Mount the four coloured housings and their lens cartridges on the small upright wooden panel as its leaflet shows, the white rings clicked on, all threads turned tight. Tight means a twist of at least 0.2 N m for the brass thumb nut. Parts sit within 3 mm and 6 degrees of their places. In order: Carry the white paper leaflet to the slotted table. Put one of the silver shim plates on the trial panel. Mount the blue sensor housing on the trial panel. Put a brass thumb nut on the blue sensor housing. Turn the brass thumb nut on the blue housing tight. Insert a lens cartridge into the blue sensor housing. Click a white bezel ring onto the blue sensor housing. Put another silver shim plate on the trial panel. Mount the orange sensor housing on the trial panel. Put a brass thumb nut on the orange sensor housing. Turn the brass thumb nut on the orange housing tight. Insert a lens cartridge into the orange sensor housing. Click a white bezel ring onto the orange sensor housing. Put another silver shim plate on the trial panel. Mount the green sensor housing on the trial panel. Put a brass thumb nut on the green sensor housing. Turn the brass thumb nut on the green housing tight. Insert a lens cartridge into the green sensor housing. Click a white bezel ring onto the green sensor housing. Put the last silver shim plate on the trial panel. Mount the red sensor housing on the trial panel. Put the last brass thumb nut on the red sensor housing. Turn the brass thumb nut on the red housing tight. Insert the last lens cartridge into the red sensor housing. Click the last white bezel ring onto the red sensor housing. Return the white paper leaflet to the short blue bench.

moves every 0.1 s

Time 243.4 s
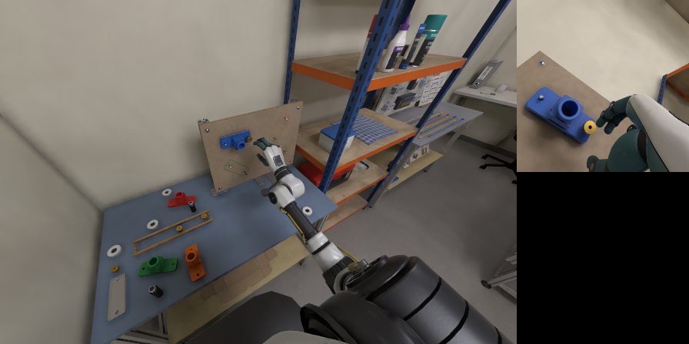C542 R498601404449526582484404521039t515521624i524576626m506574625r490540566l479539560e556622287 E470542

R515514512489499484500t500503499i500496499m500498499
R518517513489500484500t500501500i500497500m500498500
R520518513488501484500t501505499i499496499m500497499r500500499l500500499
R523519513488502484500t500499500i500499500m500500501r501500500l500501500
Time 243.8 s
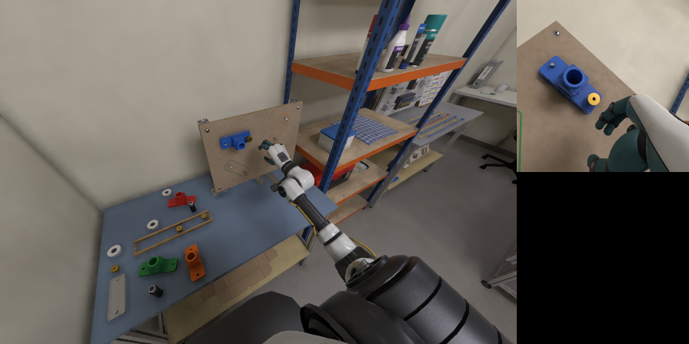C542 R505608409456549576465413535034t515523624i524572625m506572625r490540566l479539560e565617291 E470542

R525519513487502485500
R527519513486503485500t500498501r500500501
R528519512486503487500i500501500
R529520510485504488500l500499500
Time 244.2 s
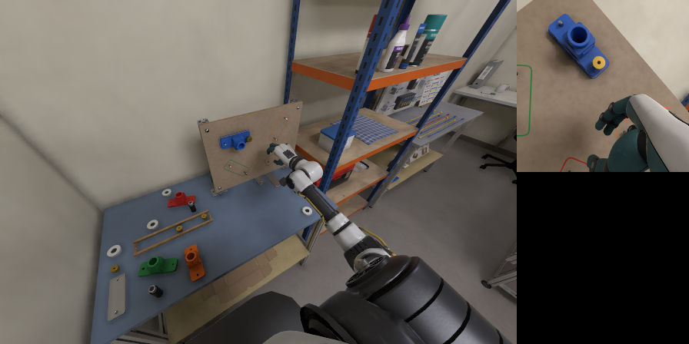C542 R516618414470569566451430551035t515522624i524571625m506572626r490540566l479540560e570611296 E470542

R530521509484504489500
R531521508484505489500
R532520507483506490500
R531520504483506492500
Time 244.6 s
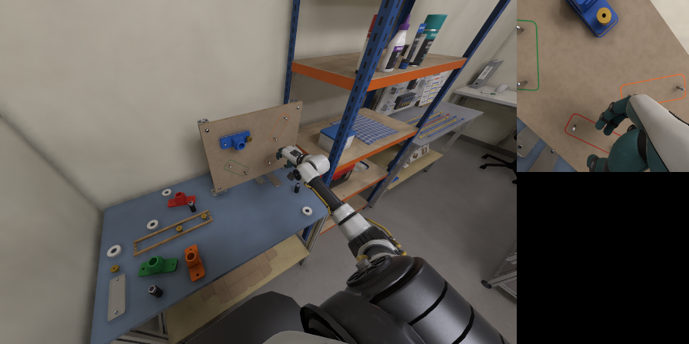C542 R529627417485585550446450568035t515522625i524572625m506572626r490540566l479539560e573607301 E470542

R530518502482506493500
R529518499482505494500
R528515497482505495500
R526514494481505496500
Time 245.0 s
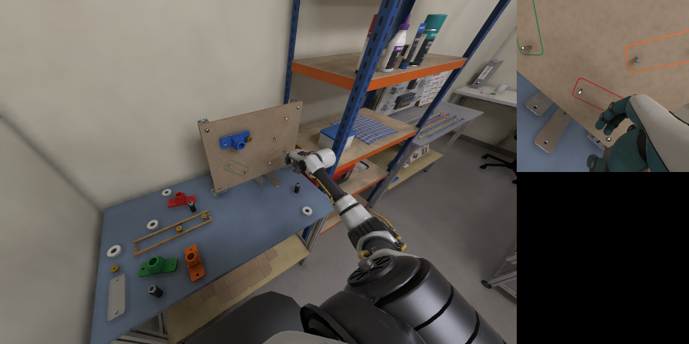C542 R541635417495596529448472581035t515522625i524572625m506572626r490540566l479539560e573603305 E470542

R523513490481504496500
R519513487482503497500
R513516486485502498500
R508516488489501498500
